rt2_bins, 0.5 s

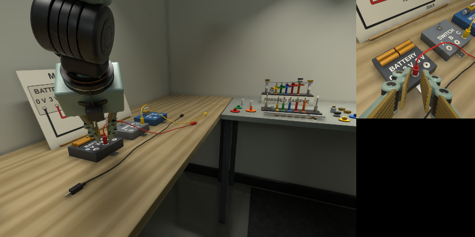R 938 -228 85, 46 -50 -73, -74 -67 0, 22. Camera 534 167 283, 36 -89 -29, -93 -37 -2

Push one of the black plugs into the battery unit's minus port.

0 120 141 160 151 148 106 223
